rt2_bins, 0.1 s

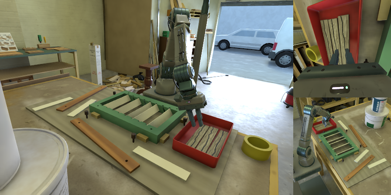R 452 374 80, 0 41 -91, 1 -91 -41, 22. Base. Camera 1097 546 463, -76 -52 -40, -58 81 4

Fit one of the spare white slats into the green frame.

0 135 127 131 125 124 139 204 128 128 128
